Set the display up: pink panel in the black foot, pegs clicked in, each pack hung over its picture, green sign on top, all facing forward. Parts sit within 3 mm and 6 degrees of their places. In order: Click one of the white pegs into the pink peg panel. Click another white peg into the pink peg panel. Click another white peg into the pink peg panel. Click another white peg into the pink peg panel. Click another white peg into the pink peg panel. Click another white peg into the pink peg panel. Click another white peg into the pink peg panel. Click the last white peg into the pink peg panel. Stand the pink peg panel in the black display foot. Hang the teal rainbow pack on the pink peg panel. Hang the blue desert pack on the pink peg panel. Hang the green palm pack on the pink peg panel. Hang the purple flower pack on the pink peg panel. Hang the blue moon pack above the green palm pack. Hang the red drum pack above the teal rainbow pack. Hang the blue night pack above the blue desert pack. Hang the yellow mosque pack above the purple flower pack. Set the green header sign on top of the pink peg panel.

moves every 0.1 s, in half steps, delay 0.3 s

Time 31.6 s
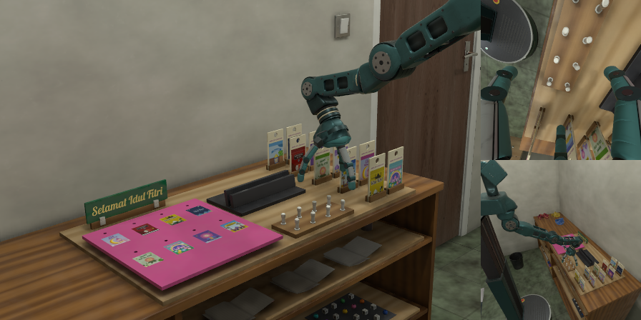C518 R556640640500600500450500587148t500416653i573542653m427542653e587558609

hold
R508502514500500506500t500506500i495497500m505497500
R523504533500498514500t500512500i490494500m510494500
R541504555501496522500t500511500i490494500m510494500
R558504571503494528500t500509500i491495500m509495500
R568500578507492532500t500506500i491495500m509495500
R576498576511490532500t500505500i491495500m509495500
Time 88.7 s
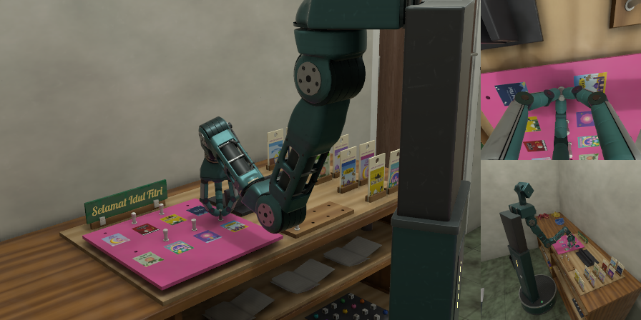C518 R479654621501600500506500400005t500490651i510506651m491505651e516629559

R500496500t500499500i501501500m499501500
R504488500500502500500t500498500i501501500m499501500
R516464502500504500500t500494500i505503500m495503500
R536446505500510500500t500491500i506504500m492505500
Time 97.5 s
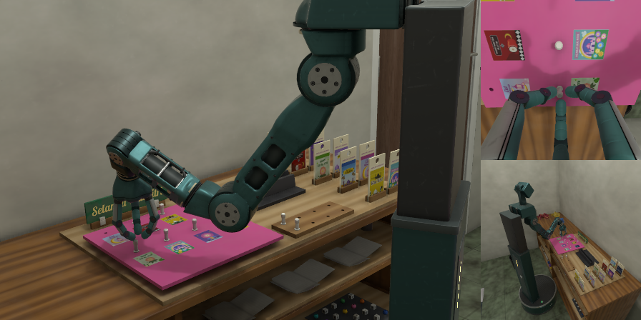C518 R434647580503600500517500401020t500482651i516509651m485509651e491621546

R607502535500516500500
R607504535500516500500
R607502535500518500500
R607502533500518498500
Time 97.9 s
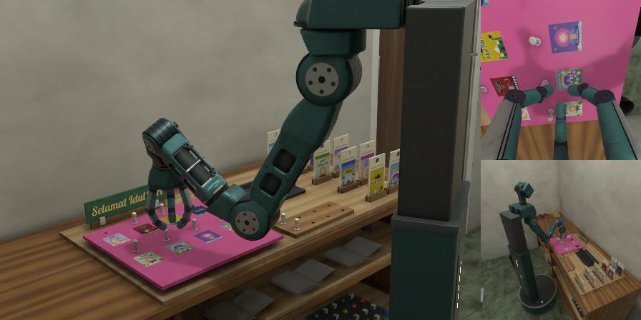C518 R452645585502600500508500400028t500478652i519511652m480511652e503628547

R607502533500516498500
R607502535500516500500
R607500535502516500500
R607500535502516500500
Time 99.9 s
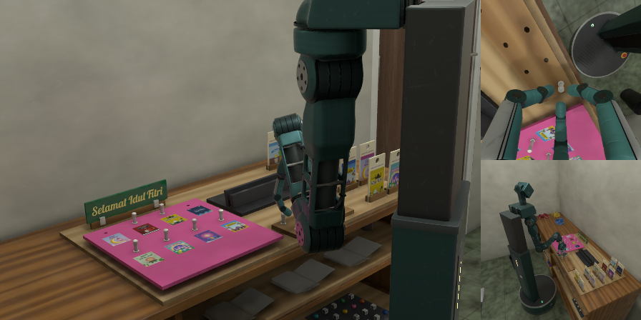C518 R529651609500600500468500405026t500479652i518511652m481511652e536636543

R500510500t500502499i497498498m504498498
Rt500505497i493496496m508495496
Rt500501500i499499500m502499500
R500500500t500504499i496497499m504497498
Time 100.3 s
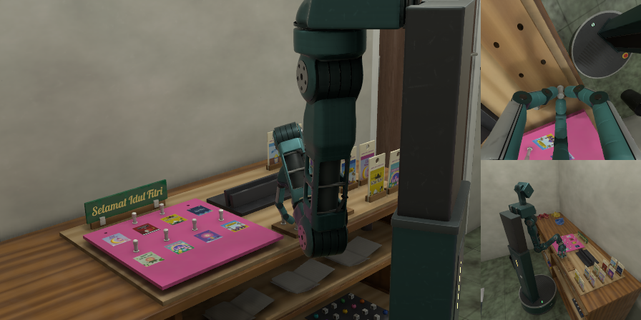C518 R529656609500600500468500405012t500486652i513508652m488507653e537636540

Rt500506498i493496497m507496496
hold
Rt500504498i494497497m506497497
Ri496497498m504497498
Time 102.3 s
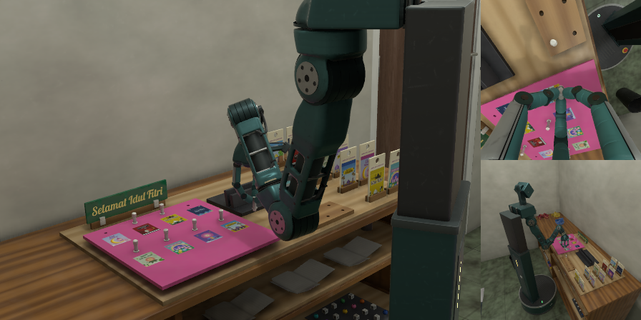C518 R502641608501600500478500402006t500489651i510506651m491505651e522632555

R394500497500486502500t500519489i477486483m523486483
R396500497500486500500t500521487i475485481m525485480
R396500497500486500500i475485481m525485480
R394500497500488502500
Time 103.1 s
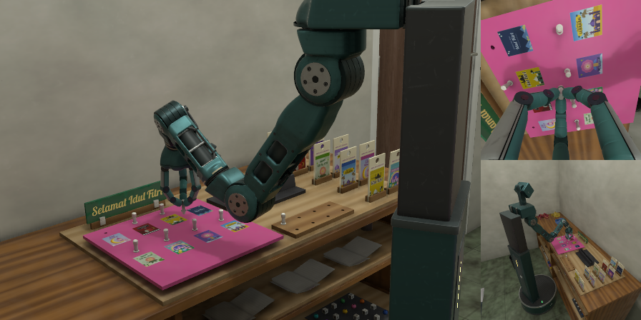C518 R457641608501600500498500400006t500489651i510506651m491505651e498621560

R394500497500488502500
R396500499500488502500
R398502499502488502500
R406510498502488502500
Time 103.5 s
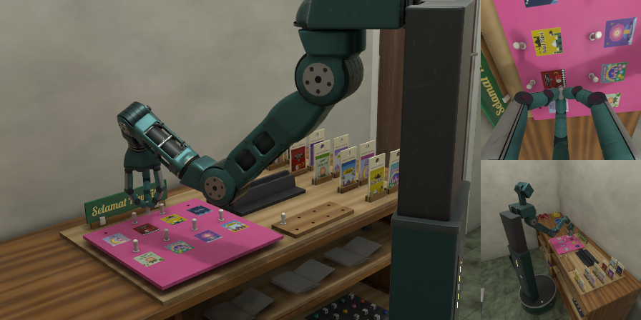C518 R434641607501600500507500400006t500489651i510506651m491505651e485611561

R438526500500492502500
R470536499
R492528502
R500510502t500518489i478486483m522487483
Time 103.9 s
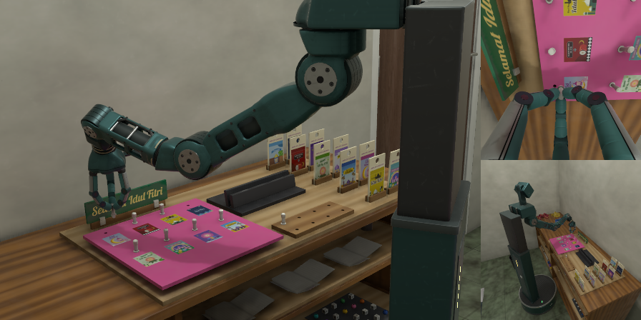C518 R410642607501600500517500401006t500489651i510506651m491505651e472595562

Rt500514492i483489488m517489488
Ri483489488
R500502500i482489488
R498508500502500498500i482489488
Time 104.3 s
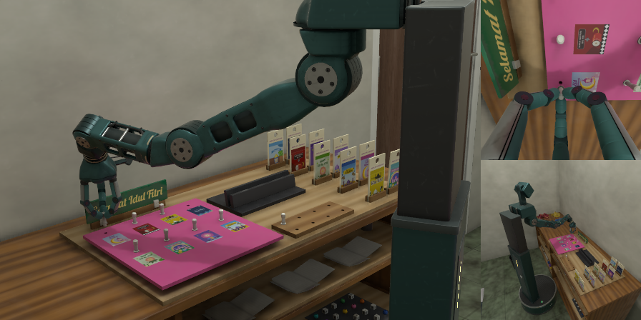C518 R406647607501600500519500402006t500489651i510506651m491505651e469591563

R498514500
R498516500502500498500
R498514500
R500512500
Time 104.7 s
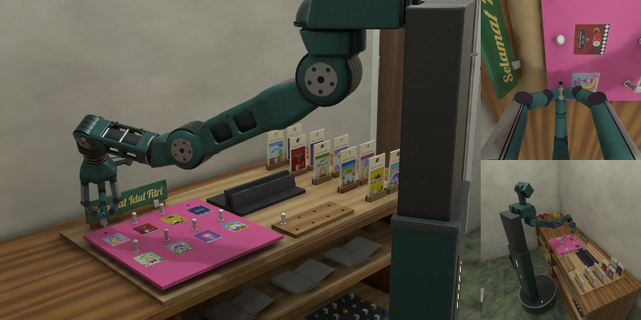C518 R406647607501600500519500402006t500489651i510506651m491505651e469591563

R500512500
R500514502
R500518502
R502532500
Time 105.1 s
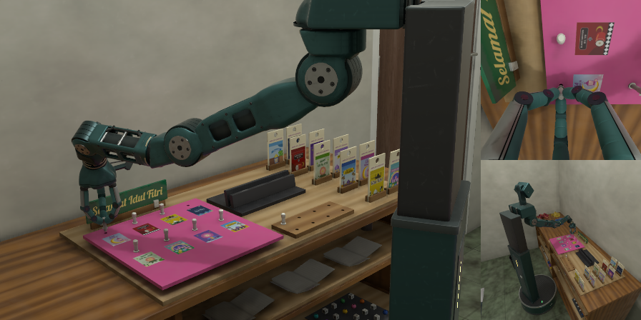C518 R406651607502600501519501402006t500489651i510506651m491505651e469590562

R502544500t500516491i480487486m520488486
R502526500t500519489i478486484m522486484
R502504500t500520488i474485481m525485480
R502502500
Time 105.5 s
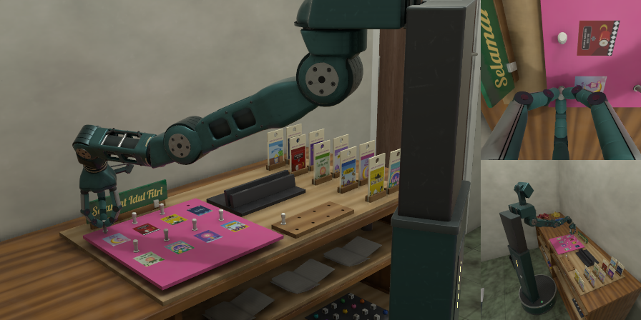C518 R405653607501600501519501402006t500489651i510506651m491505651e468589563

hold
Rm525485481
hold
Rt500516491i480488486m520489486
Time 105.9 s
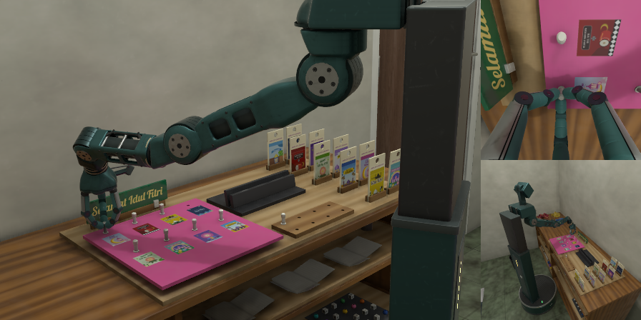C518 R406654607502600501518501402005t500489651i510506651m491505651e468589563

R500502500t500505497i493496496m507496496
R500500500t500499500i501500500m499500500
Rt500499500
R500498500t500498500i501501500m499501500
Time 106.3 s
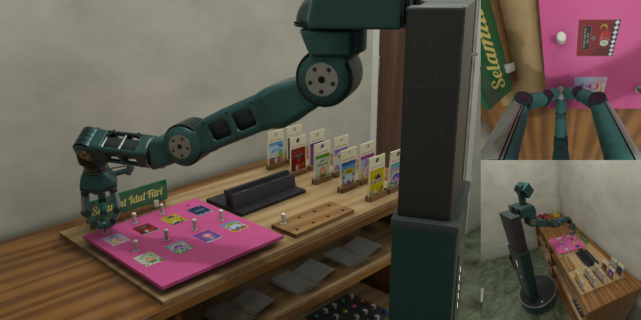C518 R406654607501600501518501402005t500489651i510506651m491505651e468589563

R500494500t500498500i501501500m499501500
R504488502t500494500i505503500m494503500
R518464504t500493500i507504500m492504500
R538448505500504500500t500494501i505503501m493504501
R572460508500508500500t500496501i503502501
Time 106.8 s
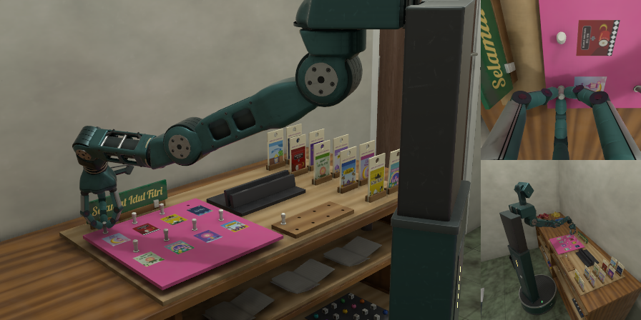C518 R406653607502600501519501402011t500486651i513507651m489507651e468590563

R600486509500510500500
R612502511500512500500
R614504513498512498500
R614504513498512498500
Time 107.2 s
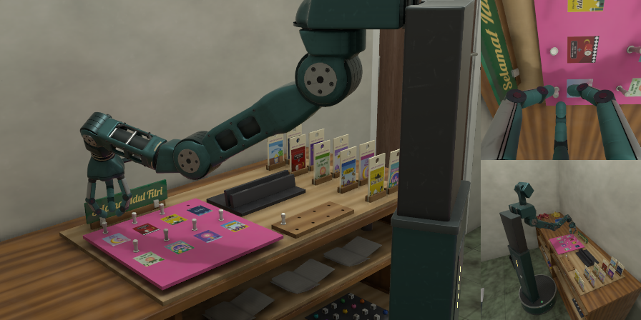C518 R414645608501600501516501401026t500479652i519511652m482511652e475600562

R614502513500512498500
R612502513500512500500
R612502513498514500500
R612504513498514498500
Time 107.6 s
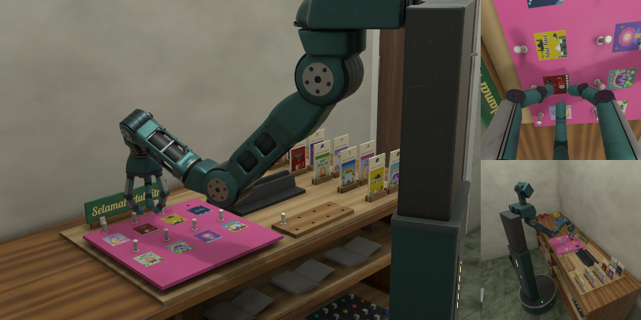C518 R438645610501600501507501400028t500478652i519511652m481511652e490615561

R612504513500512498500
R612502513500512498500
R612502513500512498500
R610502513500512500500
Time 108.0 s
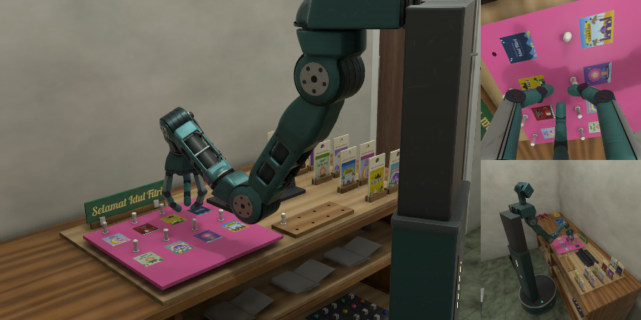C518 R462646612500600500498500400028t500478652i519511652m481511652e504624560

R612502513500512500500
R612502513500512500500
R610502513500512498500
R608502513500512498500
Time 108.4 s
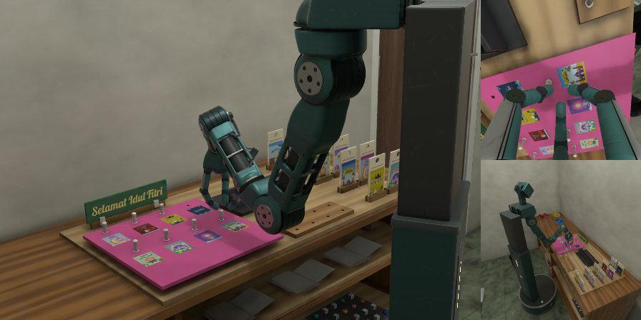C518 R485646615500600501489501401028t500478652i519511652m481511652e517630558

R602504511500512500500
R576516508500508500500
R546524505500506498500
R520518503
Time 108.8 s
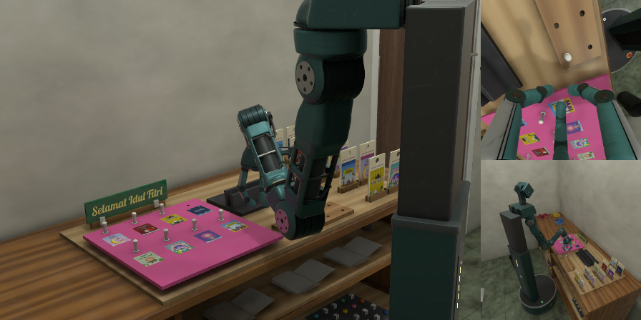C518 R509646617500600501480500402028t500478652i519511652m481511652e527633555

R506508500
R500502500500500500500
hold
hold
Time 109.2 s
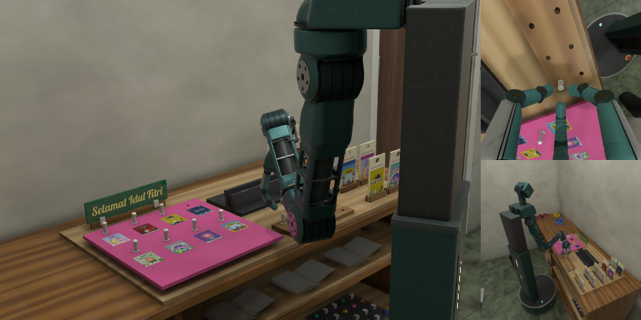C518 R521650618500600500476500403028t500478652i519511652m481511652e532634553

R500512500t500503500i498499500m502499500
R500524500t500505500i496498500m504498500
R500528500t500505500
R500526500t500505500i496498500m504498500
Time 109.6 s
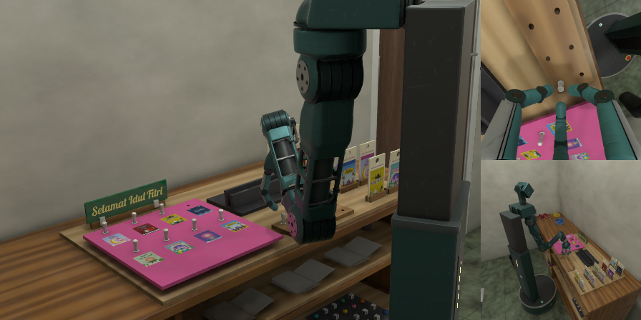C518 R521650618500600500475500403028t500478652i519511652m481511652e532634552

R500518500t500505500i496498500m504498500
R498508500i496498500m504498500
Rt500502499i498499499m502499499
Rt500505498i494496497m507496497
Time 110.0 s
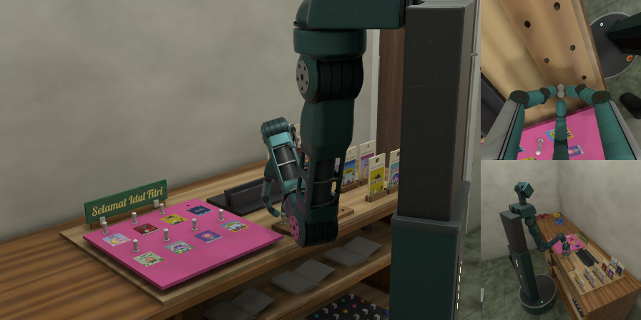C518 R521655619500600500475500403018t500483652i515509652m485509652e533635549

Rt500501500i499499500m501499500
R502502500t500504499i495497498m505497498
Rt500506497i493496496m507496496
hold
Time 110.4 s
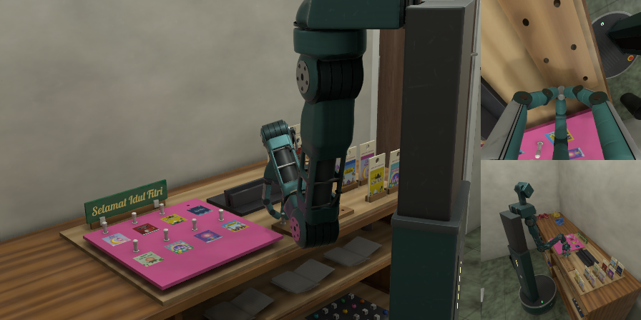C518 R521656619500600500475500403010t500487652i512507652m488507652e533635549

hold
hold
R500488498t500510495i487492492m513492492
R496476500t500517490i478487485m522487485
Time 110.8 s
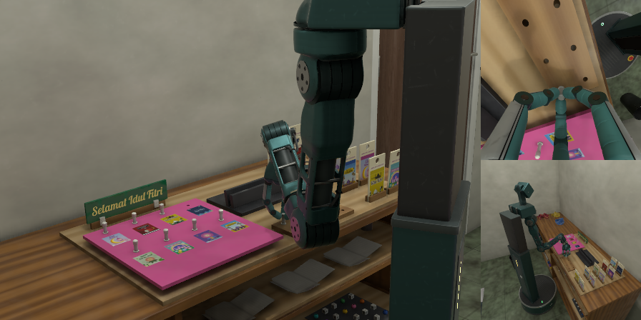C518 R521657619500600500475500403008t500489652i511506651m489506651e533635549

R482460508500496500500t500520488i474485481m526485481
R462452517500490500500t500520488
R437464530500486500500
R419484538498482500500
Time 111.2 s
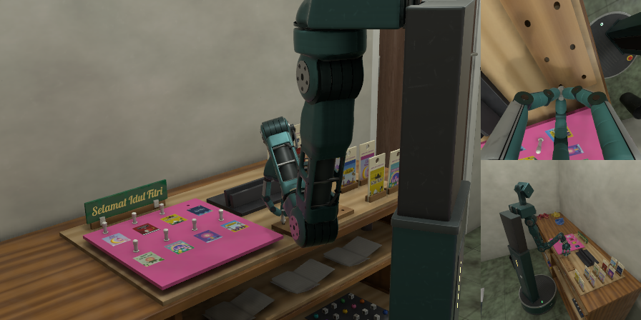C518 R520654619500600500476500403006t500489651i510506651m490506651e533635550

R409494542500480500500
R407496542500478500500
R409496540500478500500
R409494540500478502500
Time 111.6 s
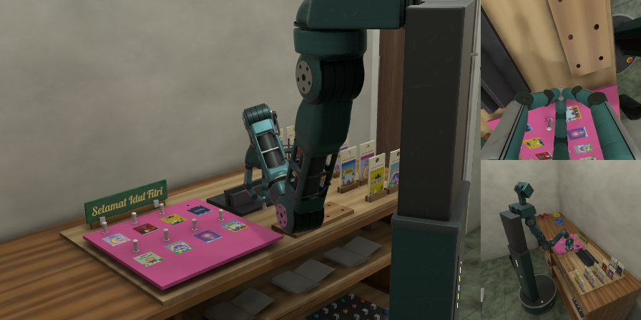C518 R506647625500600500487500401006t500490651i510506651m490506651e527631560

R409494542502480502500
R409494542502480502500
R409496542500480502500
R409494540500478502500
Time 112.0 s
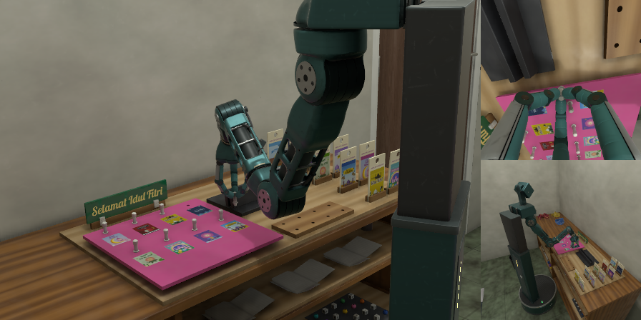C518 R489646633500600499501499400006t500490651i510506651m490506651e517625569

R411494540502480500500
R417496538502482502500
R439504530502486502500
R460512519502490502500
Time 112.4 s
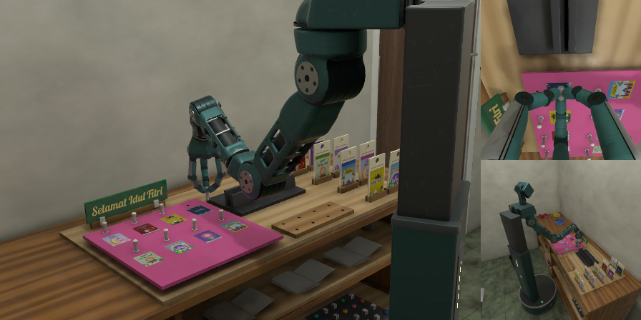C518 R470645643500600499516499401006t500490651i510506651m490506651e507617577

R482510508
R494504502
hold
R500500500500500500500
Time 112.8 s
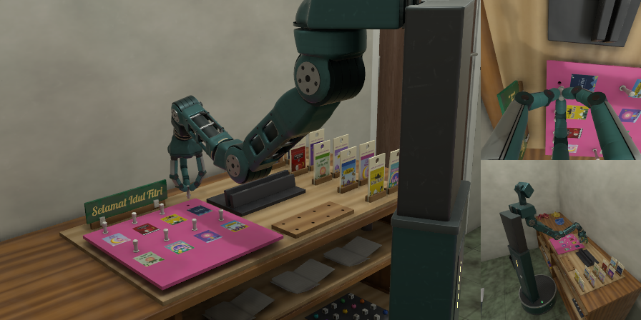C518 R456647649500600500527500404006t500490651i510506651m490506651e499608582

hold
hold
R502508500
R500516500502500502500
R500518500
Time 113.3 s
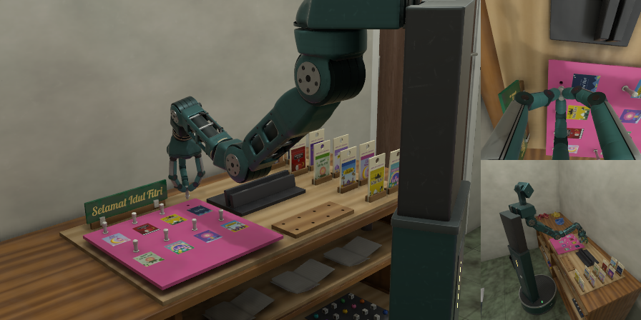C518 R455647649500600500527500404006t500490651i510506651m490506651e499608583

R500514500
R500512500
R500512500
R500514500
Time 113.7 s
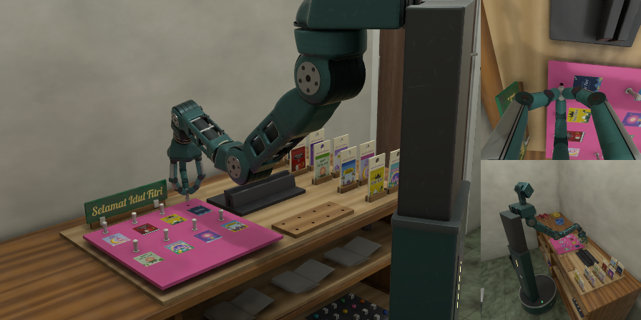C518 R455649650499600501527501404006t500490651i510506651m490506651e500609582

R500518500
R500532500
R502544498
R502528498
